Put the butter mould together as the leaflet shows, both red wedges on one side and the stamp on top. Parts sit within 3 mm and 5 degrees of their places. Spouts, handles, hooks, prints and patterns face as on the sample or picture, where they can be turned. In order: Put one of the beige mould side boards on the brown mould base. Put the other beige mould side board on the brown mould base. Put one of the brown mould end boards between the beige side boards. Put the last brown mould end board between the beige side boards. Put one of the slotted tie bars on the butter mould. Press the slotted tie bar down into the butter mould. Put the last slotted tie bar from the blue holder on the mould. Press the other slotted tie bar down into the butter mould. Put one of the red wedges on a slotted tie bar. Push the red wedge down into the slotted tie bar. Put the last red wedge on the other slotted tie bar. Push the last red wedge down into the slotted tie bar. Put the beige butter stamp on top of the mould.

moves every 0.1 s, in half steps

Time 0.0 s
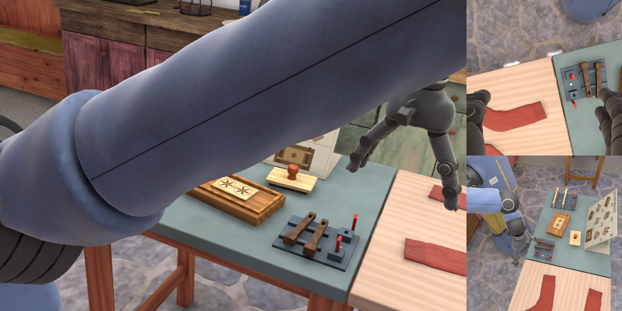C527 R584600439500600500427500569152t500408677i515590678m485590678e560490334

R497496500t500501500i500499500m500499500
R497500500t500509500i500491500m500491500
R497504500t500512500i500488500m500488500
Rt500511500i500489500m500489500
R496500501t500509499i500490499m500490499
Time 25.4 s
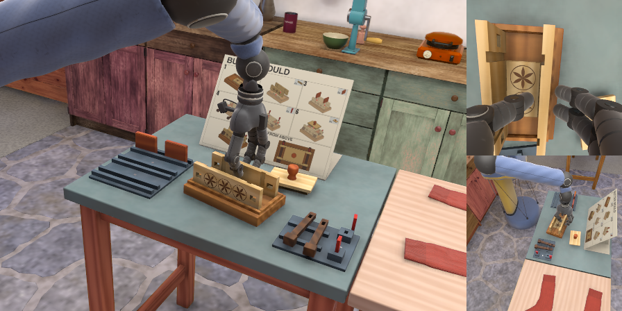C527 R518640517502600502558497581029t500473677i515525678m485525678e488518415

R498496497m500501500
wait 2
R497484500t500501500i500499500m500499500
R496468501
R486450508500498500500
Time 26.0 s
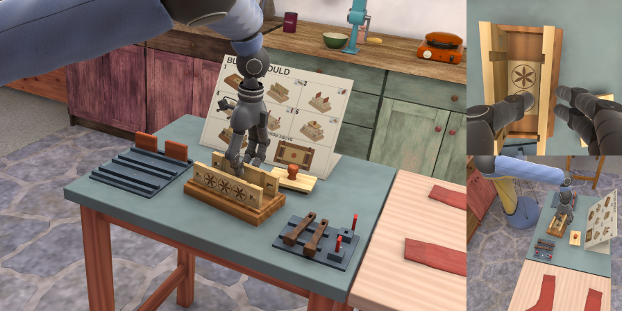C527 R518638517502600502558497581029t500474677i515525678m485525678e488517414

R470440519
R445448540500496500500
R422468556498492501500
R411484564498490501500
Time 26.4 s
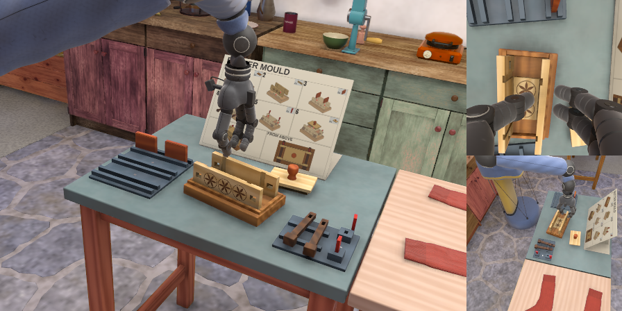C527 R508628524501600502555498583028t500474677i515524678m485525678e485509420

R409492565498492501500
R411494564500492500500
R409494565500492500500
R411496564501492502500
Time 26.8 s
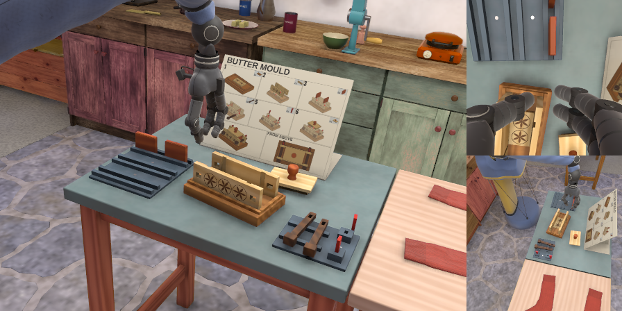C527 R489627539502600500550499587028t500474677i515524678m485525678e481503435

R414502562500492503500
R427508553501492502500
R442514542501494502500
R463516524501496502500
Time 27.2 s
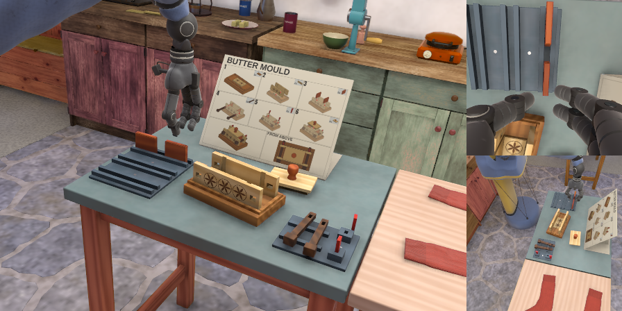C527 R474630550501600500545499589028t500474677i515524678m485525678e477499449

R481516511
R492508503
hold
hold
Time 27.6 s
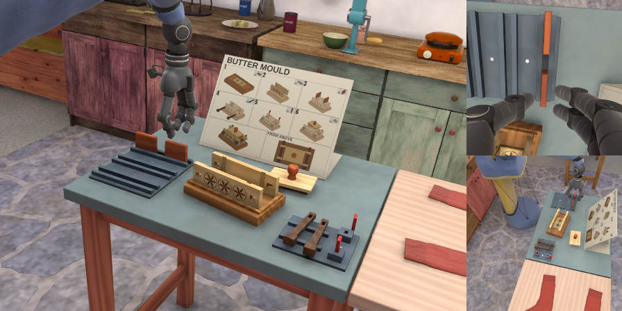C527 R471632552501600500545500590028t500474677i515524678m485525678e477500451

hold
R497506500t500502500i500498500m500499500
R499516498t500507498i500495498m500496499
R498530497500498500500t500502500i500498500m500499500
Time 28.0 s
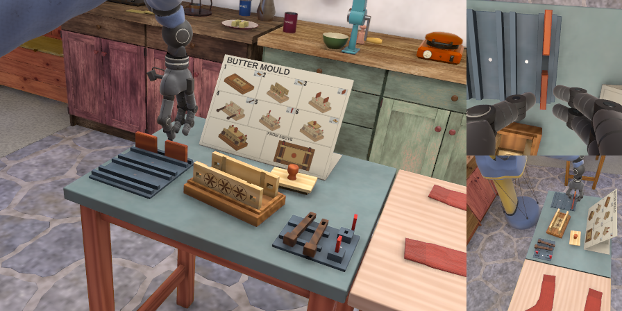C527 R471635552501600500544500590022t500478676i515521678m485523678e478501452

R498538497t500507498i500494499m500495499
R498538497t500499501i500500501m500499501
R496530498t500504499i500497499m500497499
R497518500t500498501i500502500m500500501
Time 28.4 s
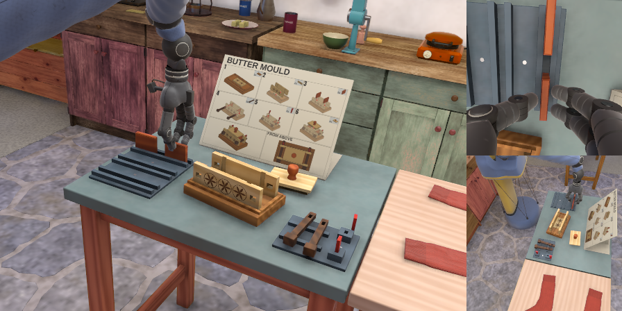C527 R471643552501600500544500590017t500480676i515519677m485520677e479505454

R497510500
R498504497i500502501
hold
Rt500499500
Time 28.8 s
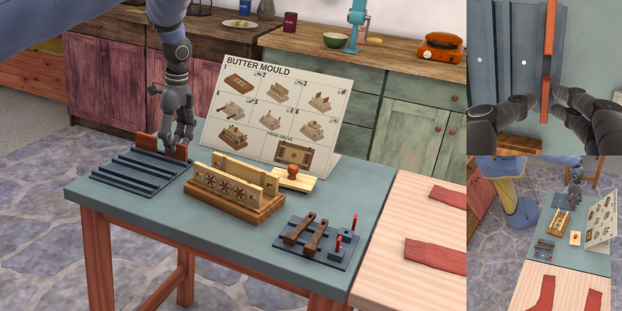C527 R471644552501600500544500590021t500478676i515521678m485521678e480506454

R497496500
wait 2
Rt500504500i500495500m500494500
hold
Rt500504501i500494500m500494500
Rt500504501i500494500m500494500
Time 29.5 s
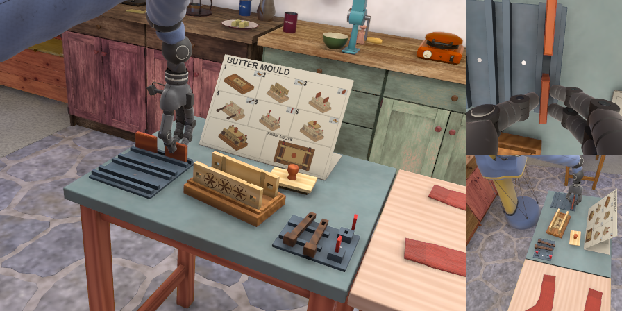C527 R471644552501600500544500590013t500481676i515517678m485516678e479506455

Rt500505500i500494500m500494500
Rt500501500i500494500m500497500
Rt500505498i500497498m500496498
Rt500511495i500493496m500492496
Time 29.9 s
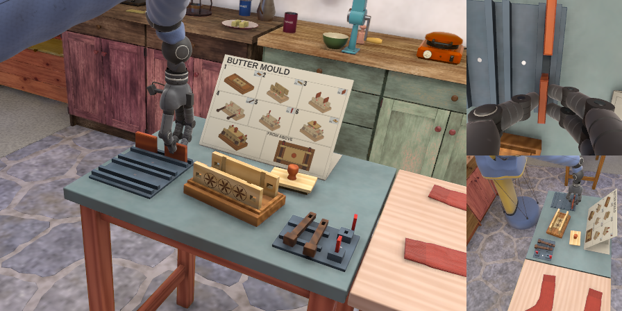C527 R471644552501600500544499590009t500482678i515513679m485513679e479505455

Rt500517493i500490495m500489495
Rt500517492i500489495m500488494
hold
Rt500516493i500488495
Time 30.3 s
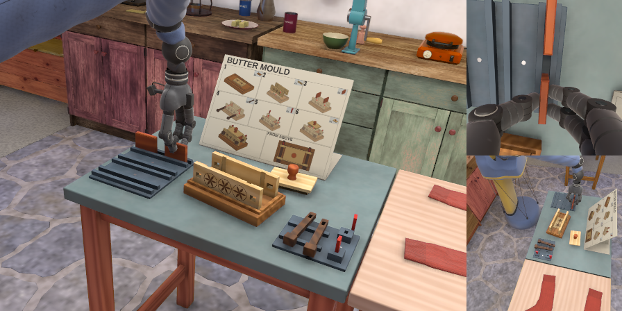C527 R471644552501600500544499590006t500484676i515513678m485513678e479506455

Rm500487495
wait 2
R497484500
R499470498500498500500
R499448496500492500500
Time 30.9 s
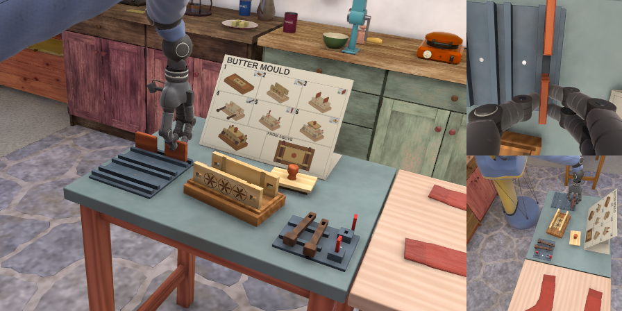C527 R471642552501600500543500590006t500485676i515513678m485513678e479504454

R503434490500482500500
R512428482500462500500
R525430470500446500500
R534442455501438502500
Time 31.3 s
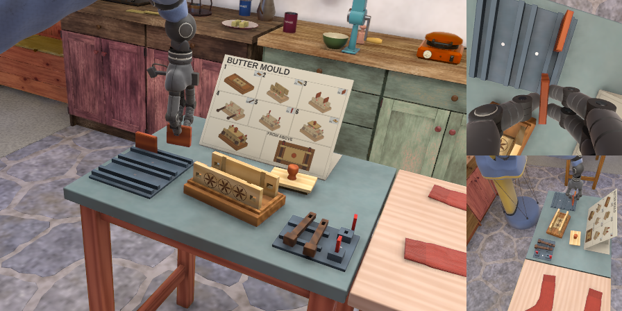C527 R474628548500600501519499598006t500485676i515513678m485513678e477497445

R541454448501436502500
R545466443500436500500
R547472442499436498500
R547478439499436498500
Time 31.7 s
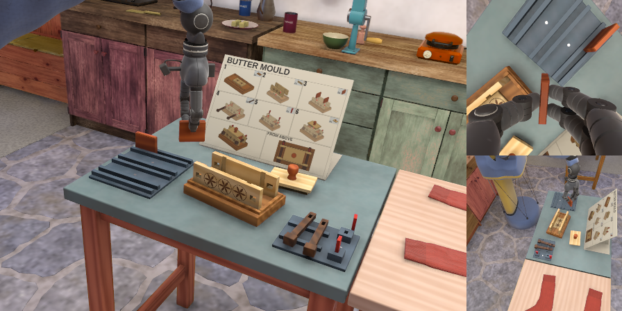C527 R484621536499600502472498596006t500485676i515513678m485513678e476494431

R549484438500438500500
R550488437502438499500
R548492441500440497500
R540500449499448498500
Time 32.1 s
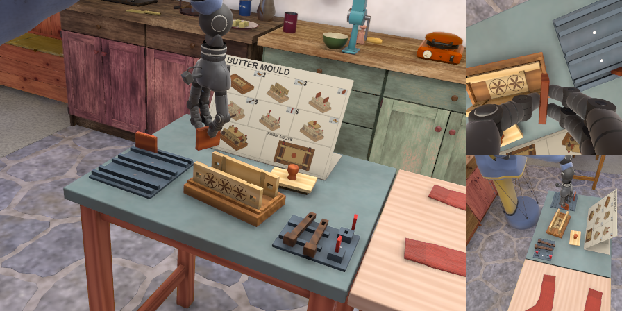C527 R495619523499600503433497574006t500485676i515513678m485513678e475493419

R529508462499458498500
R517512476499472498500
R508512487499486498500
R501506494500494500500
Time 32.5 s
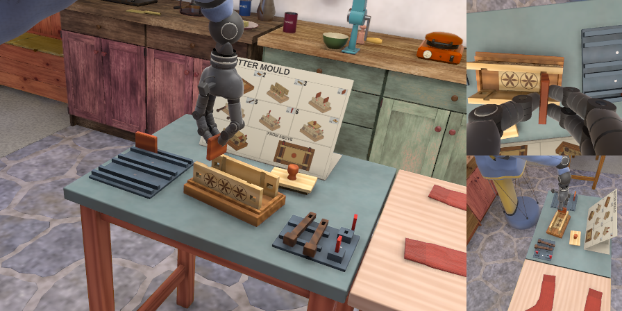C527 R500621518498600502418498558006t500485676i515513678m485513678e475494416

hold
hold
R498504501504502495500
R500512503507502493500
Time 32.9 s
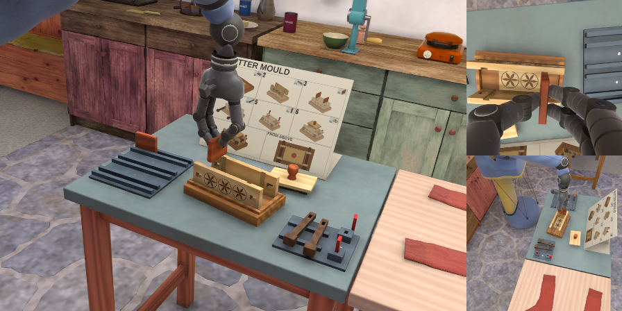C527 R500622518499600503418498557006t500485676i515513678m485513678e476494415

R500514500506502495500
R499510498
R497508500
R496506501
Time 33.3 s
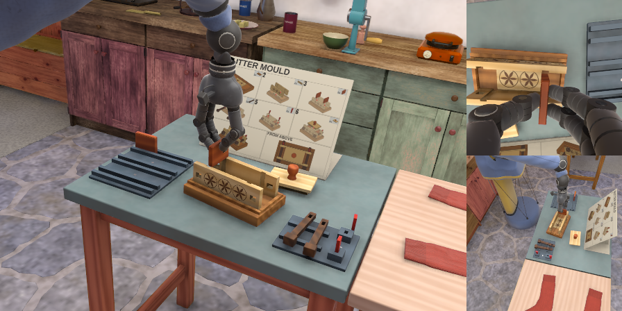C527 R501625518501600506418498558006t500485676i515513678m485513678e477497413

hold
hold
hold
R498494497
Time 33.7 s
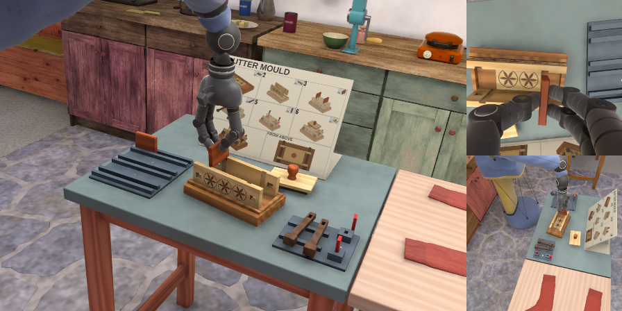C527 R501626518502600506418498558006t500485676i515513678m485513678e477497413

R496488498
R497486500
R497484500
hold
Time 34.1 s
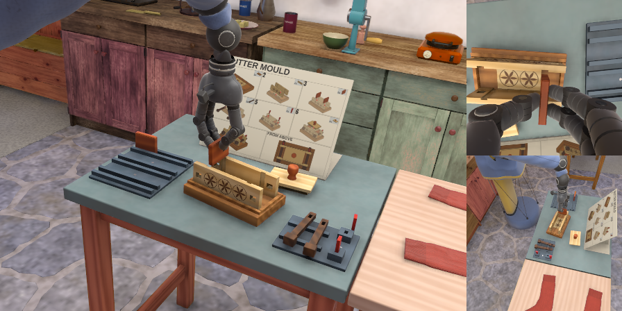C527 R501624518501600506418498558006t500485676i515513678m485513678e477496412

hold
hold
hold
R497494500498500501500
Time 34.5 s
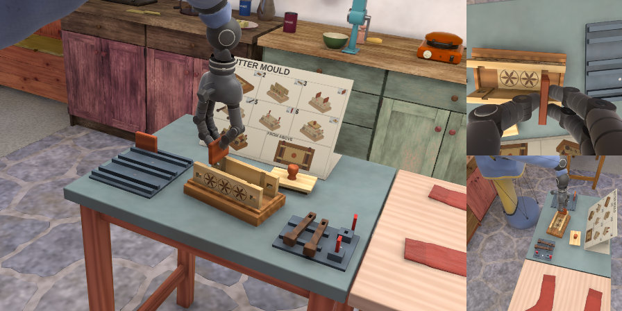C527 R501624518501600506418498558006t500485676i515513678m485513678e477496412

R497494500495500504500
R497494500492500506500
R497494500490500507500
R497492500492500506500
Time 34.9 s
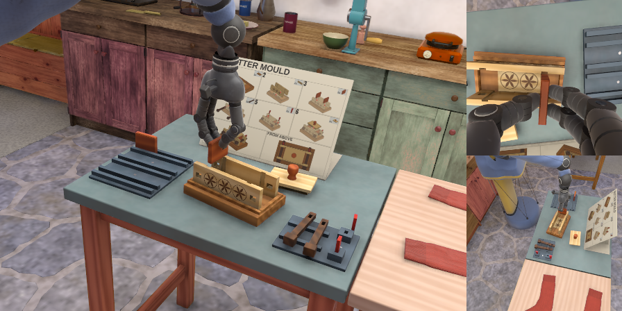C527 R501623518497600500418498558006t500485676i515513678m485513678e476494418

R496494498495500504500
hold
Rt500514494
hold
R497496500
hold
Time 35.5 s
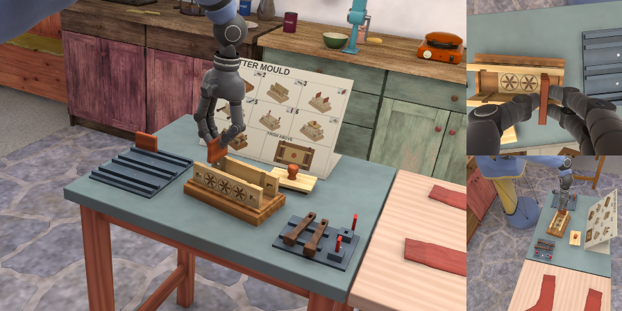C527 R500623518496600498419497558006t500484676i515513678m485513678e476493420

R497498500500498500500
R497502500500496500500
R499504498
R498506497
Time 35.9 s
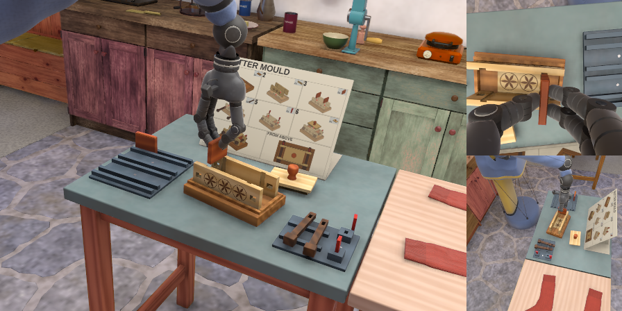C527 R501624518496600498418497556006t500484676i515513678m485513678e476494420

R496508498
R496506498
R497502500
hold
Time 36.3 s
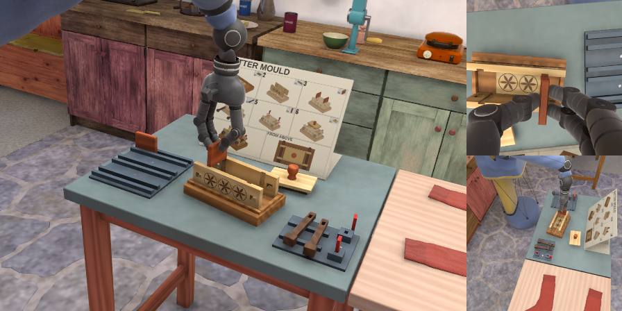C527 R500625518496600498418497556006t500484676i515513678m485513678e476495420

hold
hold
R499502498
R499508498
R497516500
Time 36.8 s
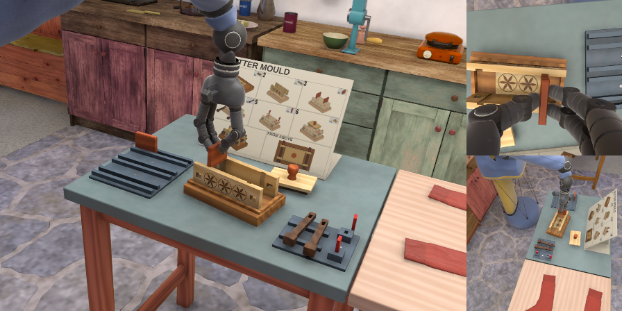C527 R501627518496600498418497556006t500484676i515513678m485513678e477495421

R497522500
R496530498
R498532497
R498530497
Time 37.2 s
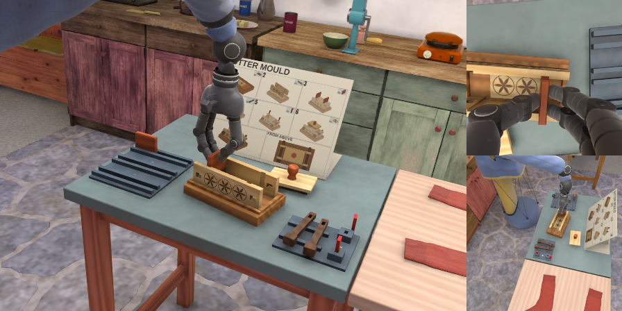C527 R500633518496600498418497557006t500484676i515513678m485513678e479499422

R497524500
R497518500
R497512500
R497508500
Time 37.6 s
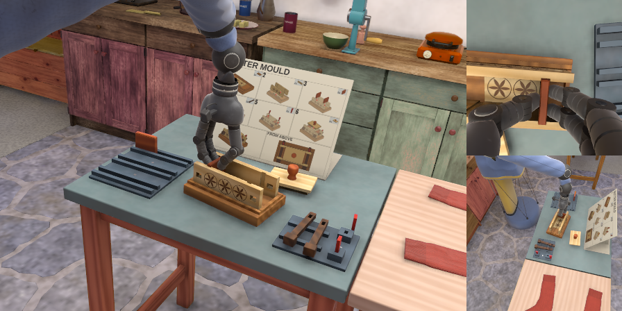C527 R500638518496600498418497556006t500484676i515513678m485513678e480501423

R496506498
R498502497
hold
hold
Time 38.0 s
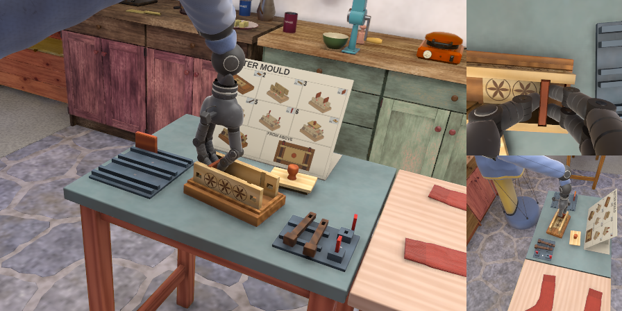C527 R500639518496600498418497557006t500484676i515513678m485513678e481502423

R497498500t500511496i500490496m500490496
R497496500t500504499i500497499m500497499
Rt500499500i500501500m500501500
Rt500498500i500502500m500502500
Rt500497500i500503500m500503500
Rt500496500i500504500m500504500
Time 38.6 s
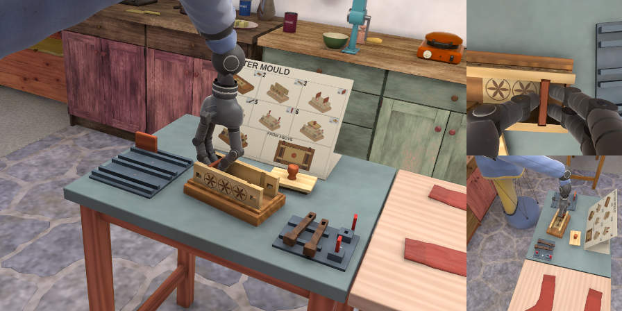C527 R500639518496600498418497557011t500482677i515516678m485515678e481502423

Rt500491500i500509500m500510500
R497494500t500493500m500508500
R497484500
R496470501500498500500e492486503
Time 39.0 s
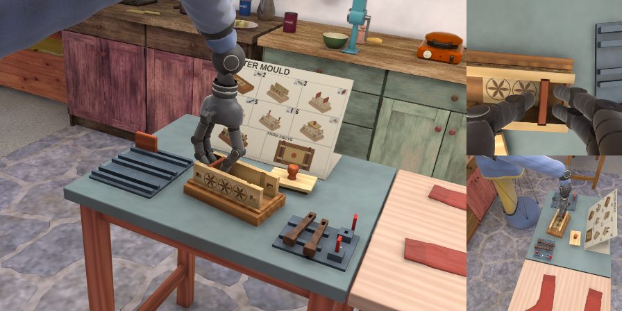C527 R500638518496600498418497557027t500474677i515524678m485524678e480501423

R487452507500492500500e485474506
R474442519500482500500e481468514
R454452536503462500500e477464534
R439470552503444500500e476464549
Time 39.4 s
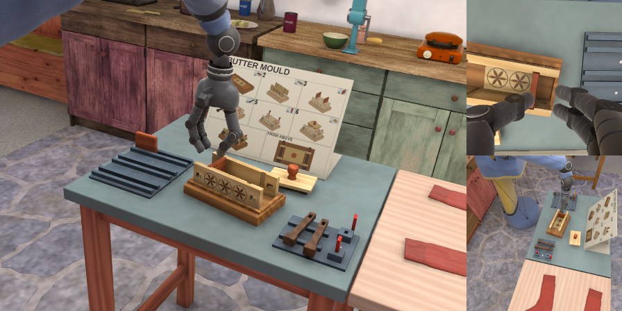C527 R495629522496600499410497544028t500474677i515524678m485524678e476494425

R430484557503436500500
R429492559503434500500
R429494559504436499500
R427496560504436499500e489494557
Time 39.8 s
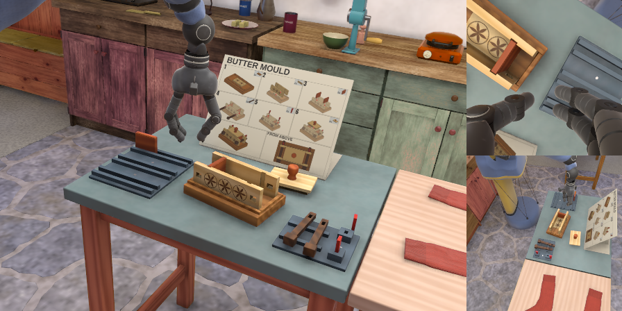C527 R481627535497600498400497498028t500474677i515524678m485524678e470486439

R429496559504436499500e499508553
R430498557503436500500e506520550
R429498559503436500500e507524551
R427500560503436500500e510530552
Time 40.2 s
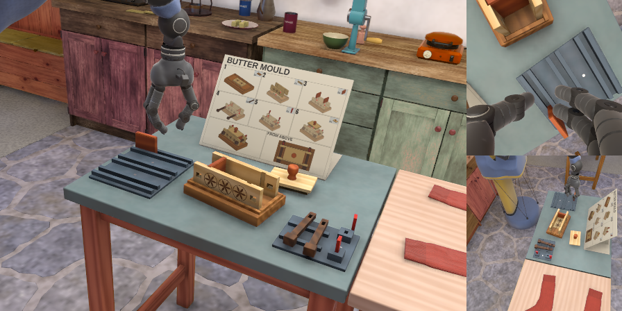C527 R466627548499600499412498452028t500474677i515524678m485524678e469488450

R429500559503436500500e511534553
R434504555502440499500e510534555
R442510546502448499500e513538549
R454514538503456500500e510534542
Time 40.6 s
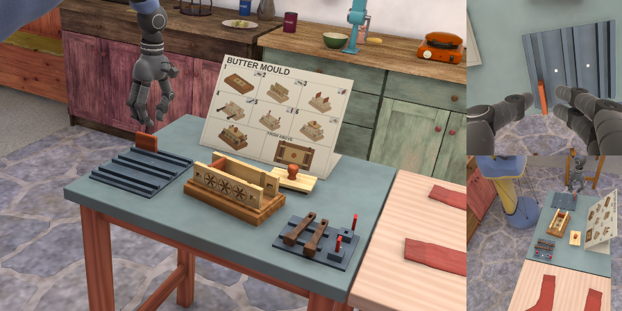C527 R453629560500600499441499419028t500474677i515524678m485524678e470494462

R472516523503470500500e505522528
R484514509503480500500
R493508500
R497500500500498500500
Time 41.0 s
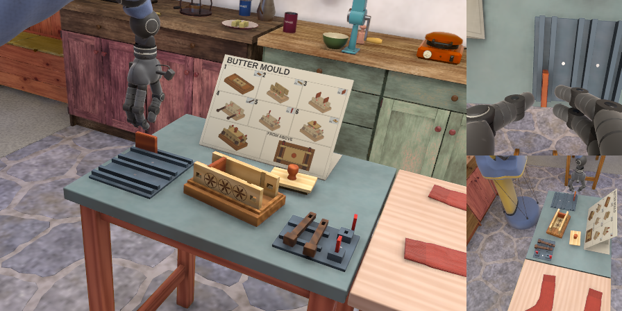C527 R449632563500600500456500410028t500474677i515524678m485524678e470496466

hold
hold
R496506498t500504500i500497500m500497500
R498516497t500505499i500496499m500496499
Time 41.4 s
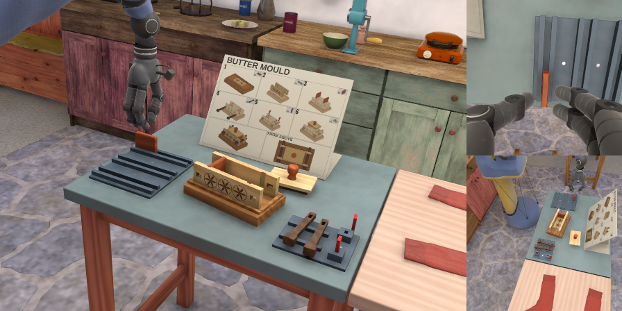C527 R449633563500600500456500410027t500474677i515524678m485524678e470496467

R498530497t500503500i500497500m500497500
R497538500t500505499i500496499m500495499
R496540498500498500500t500500501i500499500m500499500
R499530498t500499500m500501500
